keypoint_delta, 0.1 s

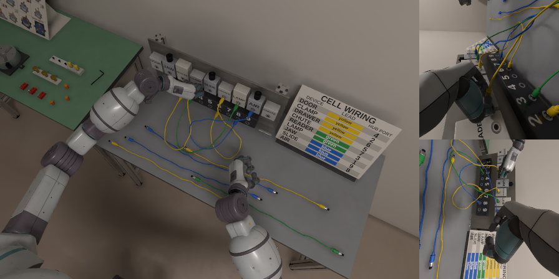R 170 1059 363, 71 62 33, -37 -7 93, 6, tips 24 39 133, 26 77 135, 9 54 93. L -66 1068 766, 40 58 71, -87 0 49, 1, tips 25 -43 132, 27 -73 135, 9 -56 78. Base. Camera 1279, 0 91 42, 100 0 0

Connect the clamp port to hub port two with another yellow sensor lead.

R501501502498500503501500495t500501500i500500500m500501500 L500500500503501497495501501t501484492i503515492m500500500 B500500500
